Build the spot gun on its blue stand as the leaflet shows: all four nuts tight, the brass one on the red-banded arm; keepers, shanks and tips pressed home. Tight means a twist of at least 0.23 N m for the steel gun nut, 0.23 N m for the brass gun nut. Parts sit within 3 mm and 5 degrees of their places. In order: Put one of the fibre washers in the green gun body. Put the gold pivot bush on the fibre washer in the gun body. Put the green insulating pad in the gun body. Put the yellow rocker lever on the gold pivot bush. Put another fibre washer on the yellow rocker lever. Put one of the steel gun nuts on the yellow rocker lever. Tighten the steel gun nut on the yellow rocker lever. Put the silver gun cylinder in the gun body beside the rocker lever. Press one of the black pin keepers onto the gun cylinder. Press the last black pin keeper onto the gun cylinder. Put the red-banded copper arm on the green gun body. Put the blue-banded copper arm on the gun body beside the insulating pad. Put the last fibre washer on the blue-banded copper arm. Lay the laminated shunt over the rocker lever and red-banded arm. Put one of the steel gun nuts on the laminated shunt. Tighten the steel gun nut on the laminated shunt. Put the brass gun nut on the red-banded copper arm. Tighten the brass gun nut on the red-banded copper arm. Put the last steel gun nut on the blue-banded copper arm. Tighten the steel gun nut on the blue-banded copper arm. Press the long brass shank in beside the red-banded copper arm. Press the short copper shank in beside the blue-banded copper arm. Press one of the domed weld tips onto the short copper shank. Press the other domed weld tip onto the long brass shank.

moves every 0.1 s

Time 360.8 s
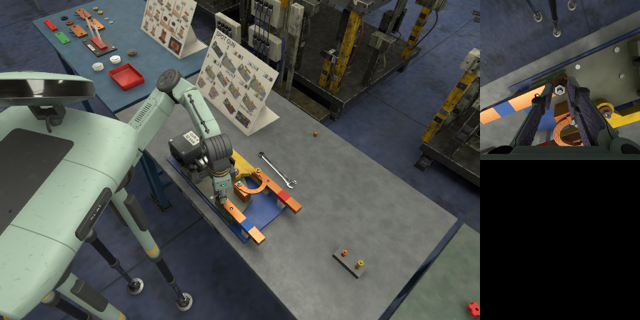C552 R483726389500600500461500592025e440675468

R501500500500441500500e501501500
R501500500500442500500e499497499
R500500500500445500500e501501500
R500500499500466500500e503505501
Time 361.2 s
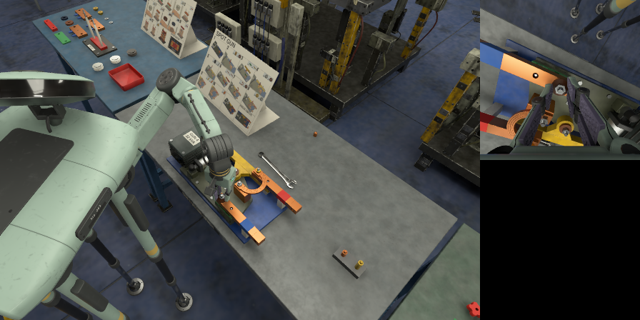C552 R483726389500600501405500532025e440675468

R500500499500487500500
hold
hold
R500500500500500500482
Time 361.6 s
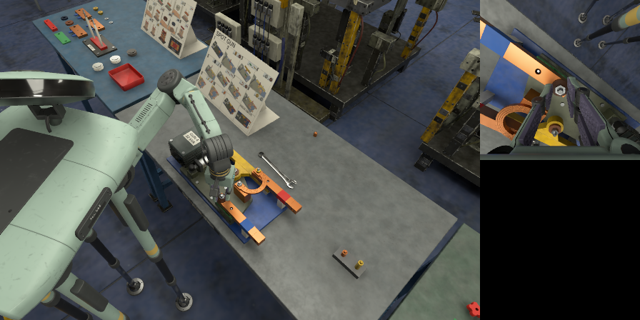C552 R483726388500600501402500521025e441676468

hold
R500500500500501500500
R500500500500505500500
R500500500500523500500
